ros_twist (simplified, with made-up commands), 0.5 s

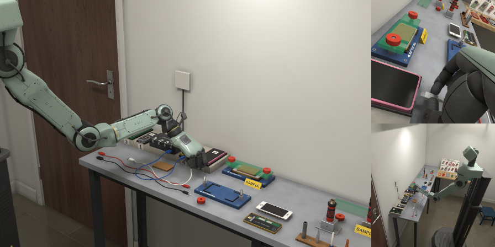R 597 -452 832, 21 -13 -97, -40 -92 4, 1, tips 23 41 129, 25 67 131, 8 54 76, -13 51 67. Base. Camera -976 -1083 1728, 85 37 -38, 40 -92 0

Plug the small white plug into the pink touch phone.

twist: {linear: {x: 0.014, y: -0.003, z: 0.000}, angular: {x: -0.03, y: -0.11, z: 0.16}}
gripper: {position: 0.000}
thumb: {thumb_x: 0.000, thumb_y: 0.000, thumb_z: 0.000}
index: {index_x: 0.000, index_y: 0.000, index_z: 0.000}
middle: {middle_x: 0.000, middle_y: 0.000, middle_z: 0.000}
ring: {ring_x: 0.000, ring_y: 0.000, ring_z: 0.000}
cmd_vel: {linear: {x: 0.000, y: 0.000}, angular: {z: 0.000}}
